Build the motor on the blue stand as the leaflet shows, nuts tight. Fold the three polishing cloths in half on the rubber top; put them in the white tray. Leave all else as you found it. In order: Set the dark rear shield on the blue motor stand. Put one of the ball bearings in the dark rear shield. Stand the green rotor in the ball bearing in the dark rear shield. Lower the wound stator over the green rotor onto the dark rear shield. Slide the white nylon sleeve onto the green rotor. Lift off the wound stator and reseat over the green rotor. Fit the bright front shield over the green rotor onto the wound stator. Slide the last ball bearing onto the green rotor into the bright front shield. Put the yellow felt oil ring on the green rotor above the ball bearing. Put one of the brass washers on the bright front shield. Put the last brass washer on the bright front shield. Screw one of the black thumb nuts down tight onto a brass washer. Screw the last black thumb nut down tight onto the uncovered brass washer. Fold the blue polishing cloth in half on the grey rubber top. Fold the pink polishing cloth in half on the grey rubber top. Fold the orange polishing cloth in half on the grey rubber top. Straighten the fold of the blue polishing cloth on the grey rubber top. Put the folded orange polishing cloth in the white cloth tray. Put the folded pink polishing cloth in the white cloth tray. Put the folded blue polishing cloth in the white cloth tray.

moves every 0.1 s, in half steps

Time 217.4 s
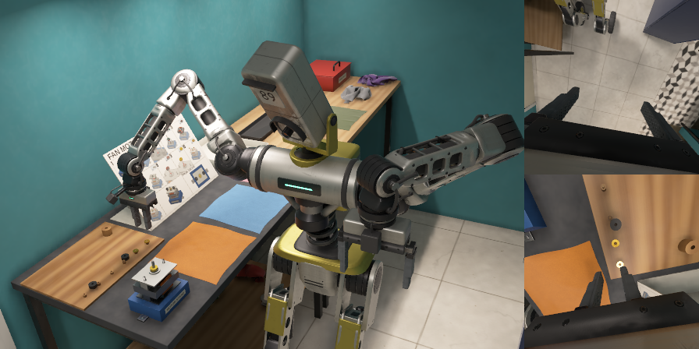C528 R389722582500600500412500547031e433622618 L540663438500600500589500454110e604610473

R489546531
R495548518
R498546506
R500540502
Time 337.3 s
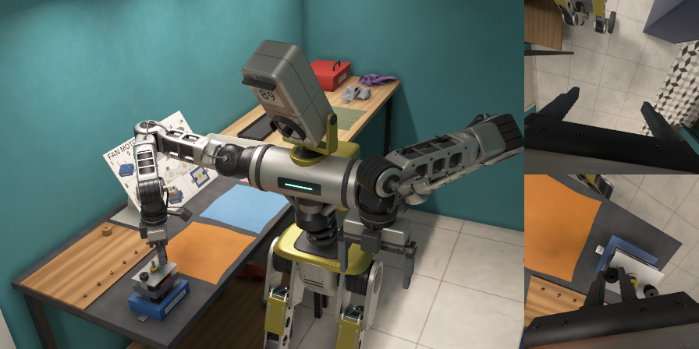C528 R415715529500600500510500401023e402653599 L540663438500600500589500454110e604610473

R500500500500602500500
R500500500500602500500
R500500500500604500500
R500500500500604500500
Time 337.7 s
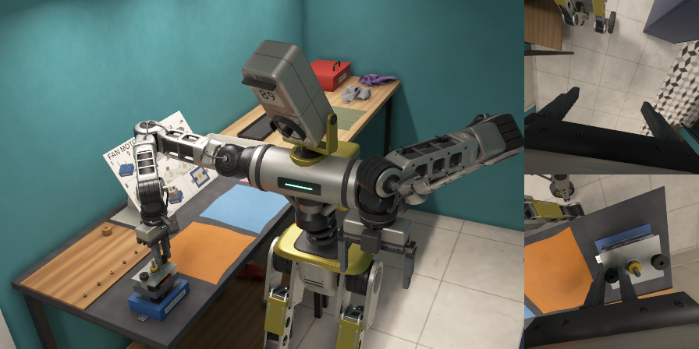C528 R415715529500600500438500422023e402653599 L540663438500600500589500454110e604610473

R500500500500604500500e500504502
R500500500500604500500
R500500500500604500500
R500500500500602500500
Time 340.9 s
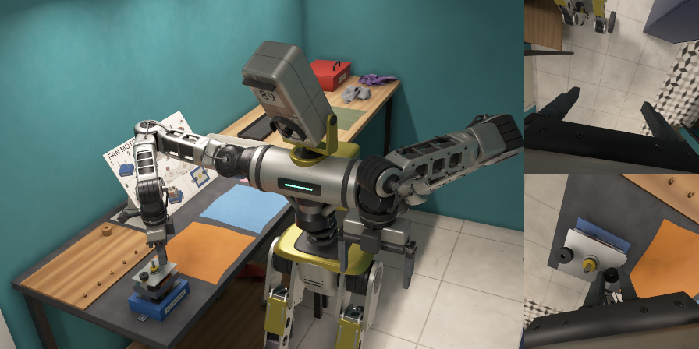C528 R415715529500600500483500599024e402652599 L540663438500600500589500454110e604610473

hold
hold
R500498500
R500496500
hold
R500494500
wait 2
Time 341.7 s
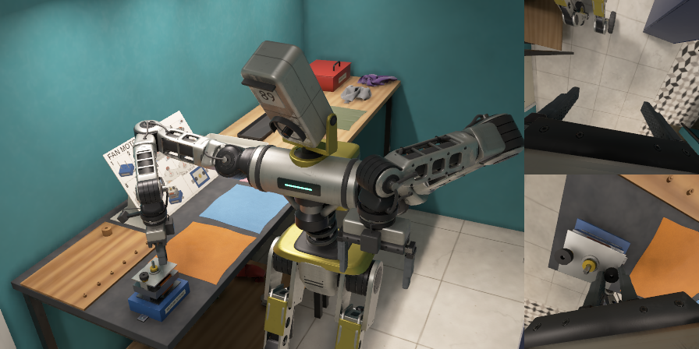C528 R415715529500600500484500599024e402652600 L540662438500600500589500454110e604610473

R500494500500502502510
R500494500500502502506
hold
hold
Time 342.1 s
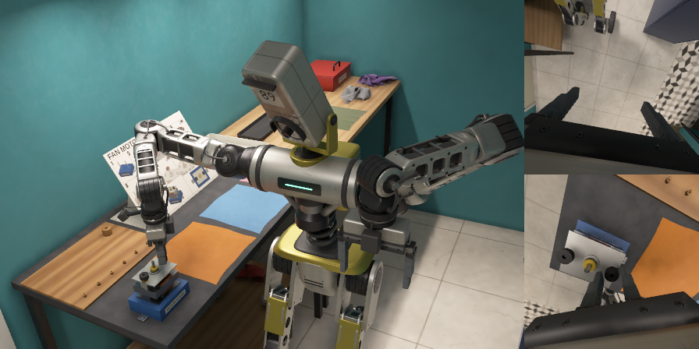C528 R415714529499600500485500599030e402652600 L540663438500600500589500454110e604610473

hold
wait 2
R500490500
R500476500
R500462500
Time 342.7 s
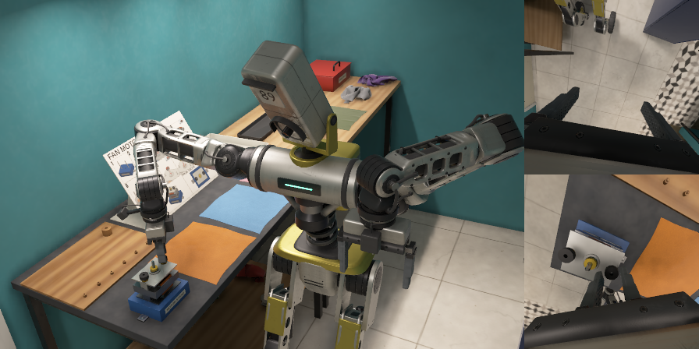C528 R415712529500600500485500599030e403652600 L540663438500600500589500454110e604610473

R500454500
R500450500e498510500
R500452500
R500462500
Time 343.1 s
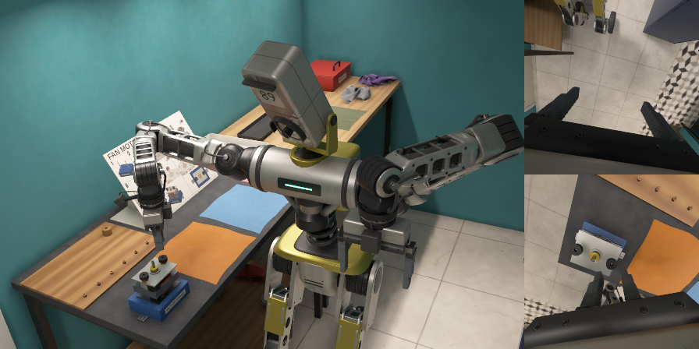C528 R415701529499600500485500599030e402653600 L540663438500600500589500454110e604610473

R500470500
R500478500
R500486500
hold
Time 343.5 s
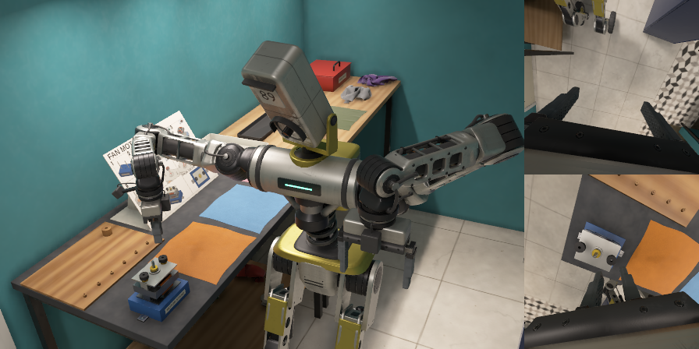C528 R415696529500600500485500599030e402655598 L540663438500600500589500454110e604610473

hold
hold
B496500499
B486500497
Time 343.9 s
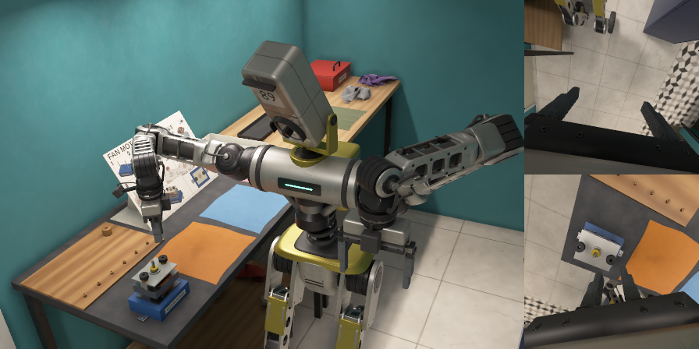C528 R415696529500600500485500599030e402655599 L540663438500600500589500453110e604610473

B472500495
R502498504 B458500492
B448501490
B442501489
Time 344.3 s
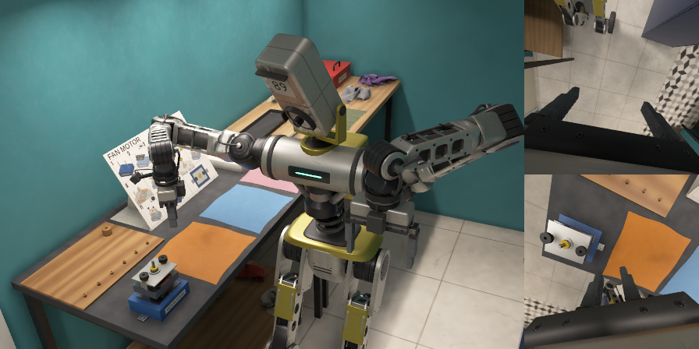C528 R423696546500600500487500599030e411655616 L546663453500600500587500452110e610610486

B441501488
B443500489
B450500490
B459500492
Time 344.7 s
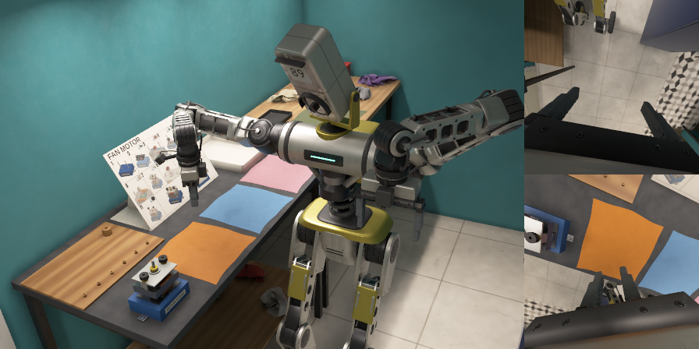C528 R436696574499600500491500600030e425655642 L555662476500600500586500448110e619610505

B472500494
B487500497
B498500497
B502500493
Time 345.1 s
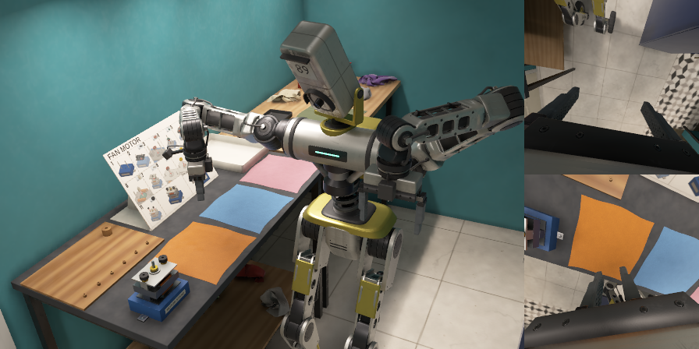C528 R438696580500600500492500600030e430655650 L556663480500600500585500447110e622610511

B501500486
B500500478
B499500471
L498500500 B499500464
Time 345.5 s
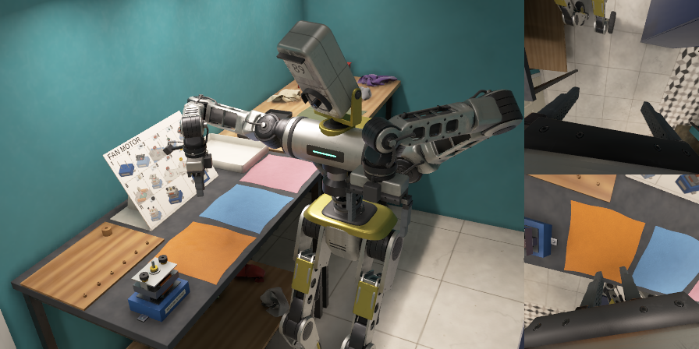C528 R437696588500600500500500600030e433655657 L548663479500600500581500441110e617610506

L498500500 B499500458
R500500502 B500500453
B500500447
B500500441
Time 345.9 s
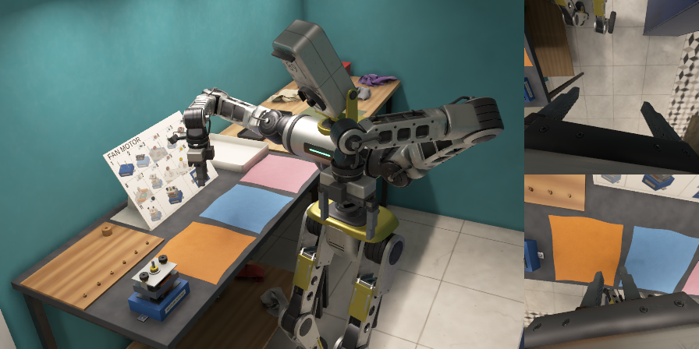C528 R438696604500600500515500599030e444655672 L531663481500600500571500430110e604610497

B500500436
R500500502 B500500432
L498500500 B500500429
B500500425
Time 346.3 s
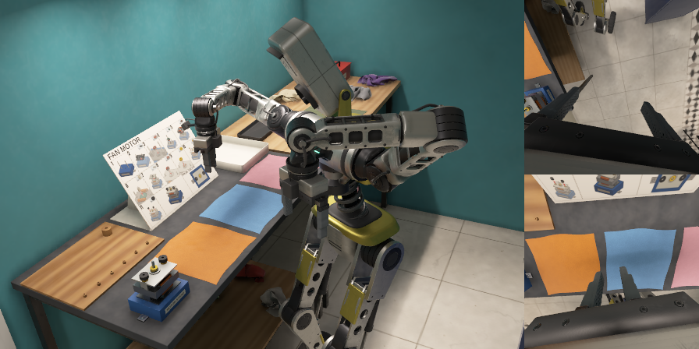C528 R442696624500600500533500595030e462654692 L511663486500600500557500418110e583610487

B500500422
B500500419
B500500418
B500500417
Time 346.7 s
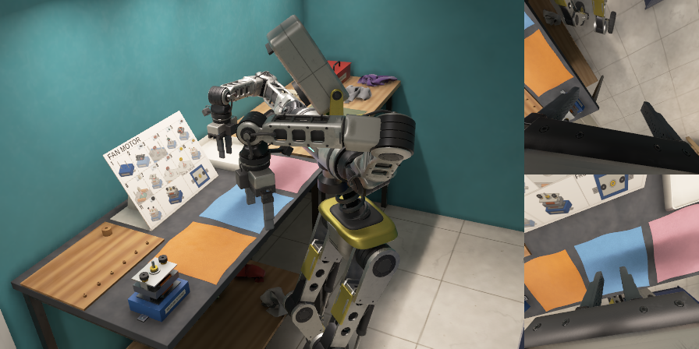C528 R454696652500600500557500582030e489654710 L482663500500600500532500405110e556610482

B500500417
B500500416
B500500417
B500500418
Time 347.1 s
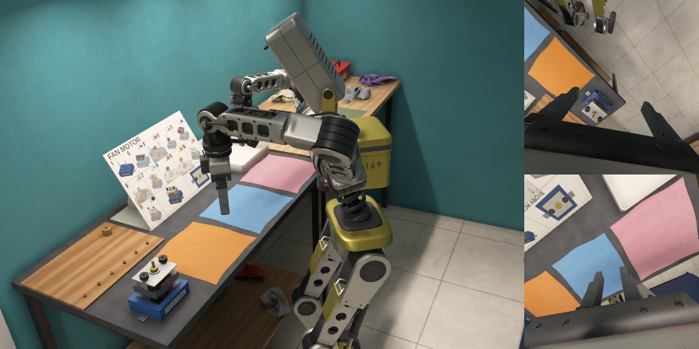C528 R472696673500600500576500565030e521654721 L461662519500600500508500400110e527610483

B500500420
B500500423
B500500426
B500500430
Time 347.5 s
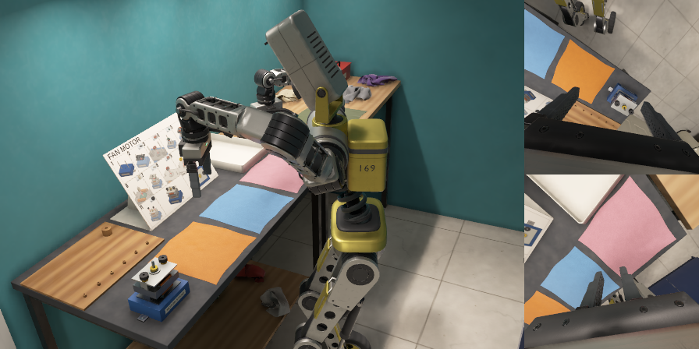C528 R493696689500600500589500546030e551654723 L446663541500600500484500401110e502610491

B500500433
B500500438
B500500443
B500500449
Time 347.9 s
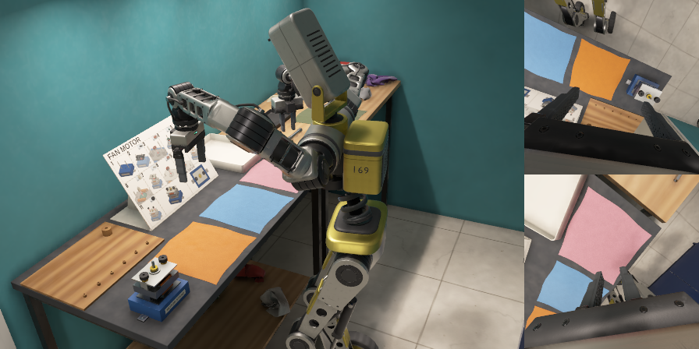C528 R511696697500600500596500529030e576654720 L438662560500600500466500406110e483610501

B500500454
L500500498 B500500460
B500500467
R498500500 B500500474
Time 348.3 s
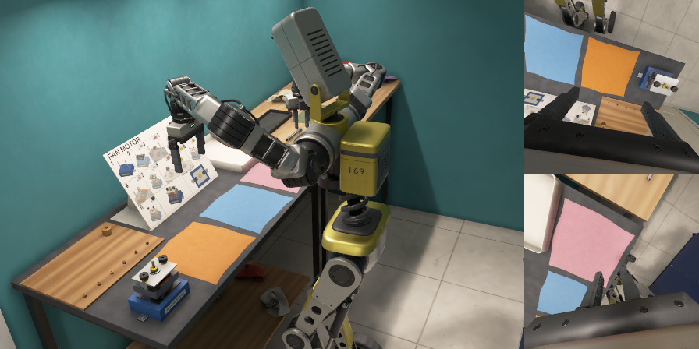C528 R522696700500600500598500518030e592654715 L436662572500600500457500410110e473610510

B500500480
B500500487
L502500498 B500500494
R500500498
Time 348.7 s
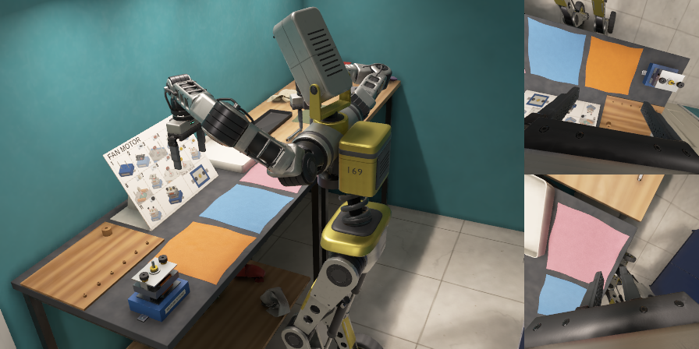C528 R527696701500600500599500514030e597655714 L435662576500600500453500412110e469610513

hold
hold
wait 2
L498500496
L495502490500498500500
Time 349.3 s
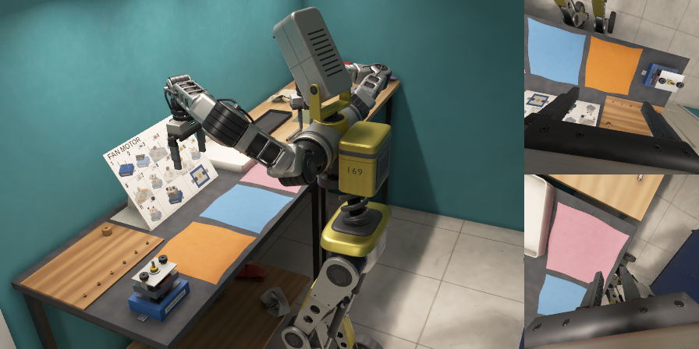C528 R527696701500600500599500514030e596655714 L435662576500600500453500412110e469610512

L492504479502496500500
L490506471504494502500e510512475
L487510465504494502500e514512471
L485514459504492500500e515518467
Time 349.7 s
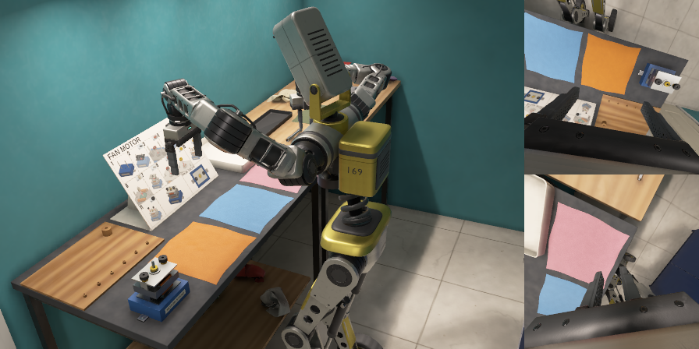C528 R527696701500600500599500514030e596655714 L433664570499600502456502410110e471613508

L486518453506492498500e515526461
L488524447508492499500e518532455
L490532445508492499500e516540453
L492538449508494499500e514548455
